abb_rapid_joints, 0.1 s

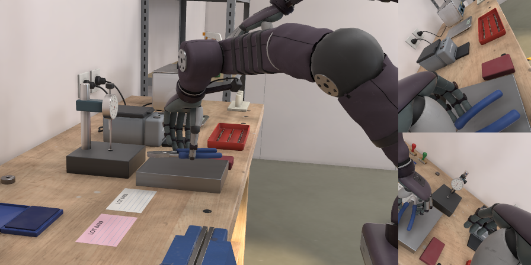R joints 9 -15 20 103 -21 58 10, 473 -299 273, 0 0 -100, 100 0 0, 114, tips 15 -24 137, 21 109 141, 4 109 141, -13 110 136, -28 111 118. L joints -7 41 43 86 -37 44 -7, 603 -136 86, 0 0 -100, -43 90 0, 43, tips 14 -11 140, 21 -70 141, 4 -69 141, -13 -66 136, -27 -64 121. Torso joints 397. Camera 396 955 409, 16 -96 -24, -98 -18 3
T_ROB_R: MoveAbsJ [9.4,-15.0,19.8,103.1,-21.0,57.9,10.5], vmax, fine, tool0;
T_ROB_R: g_MoveTo 114.2;
T_ROB_R: Set_thumb [15.1,-24.4,137.4];
T_ROB_R: Set_index [21.1,109.2,140.6];
T_ROB_R: Set_middle [3.9,109.5,140.5];
T_ROB_R: Set_ring [-12.6,110.0,135.9];
T_ROB_R: Set_little [-28.1,111.1,118.2];
T_ROB_L: MoveAbsJ [-7.1,41.4,42.7,86.1,-37.0,44.4,-7.2], vmax, fine, tool0;
T_ROB_L: g_MoveTo 43.4;
T_ROB_L: Set_thumb [14.4,-10.8,139.8];
T_ROB_L: Set_index [21.2,-69.6,141.0];
T_ROB_L: Set_middle [4.1,-68.6,141.0];
T_ROB_L: Set_ring [-12.5,-65.6,136.4];
T_ROB_L: Set_little [-27.1,-63.9,120.7];
Set_torso [396.7];

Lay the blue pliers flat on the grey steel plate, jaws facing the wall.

T_ROB_L: MoveAbsJ [-5.9,49.2,49.5,77.8,-35.7,52.2,-21.7], vmax, fine, tool0;
T_ROB_L: g_MoveTo 28.5;
T_ROB_L: Set_thumb [16.2,-50.7,128.8];
T_ROB_L: Set_index [19.4,-47.1,133.1];
T_ROB_L: Set_middle [3.9,-54.1,136.0];
T_ROB_L: Set_ring [-11.8,-61.3,135.6];
T_ROB_L: Set_little [-27.2,-63.8,120.7];
